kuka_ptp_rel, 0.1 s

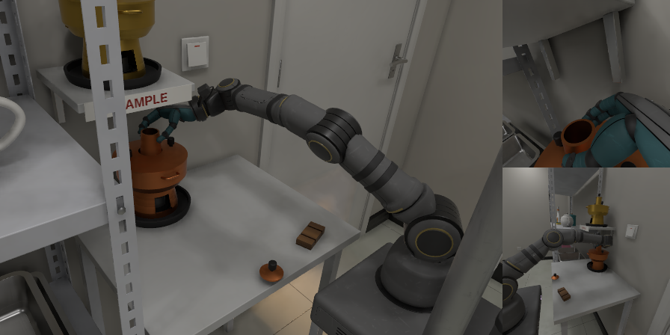R joints -31 52 -41 55 99 65 -18, 632 291 1007, -22 83 -52, 96 27 2, 45, tips 13 11 104, 17 68 105, 3 68 105. Torso joints 441. Base. Camera -160 712 1427, 63 -60 -49, -66 -75 7

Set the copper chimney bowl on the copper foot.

GRIP(63.4)
SET_thumb({thumb_x -0.4, thumb_y -1.9, thumb_z 0.0})
SET_index({index_x 0.5, index_y 2.9, index_z 0.0})
SET_middle({middle_x 0.5, middle_y 2.4, middle_z 0.0})
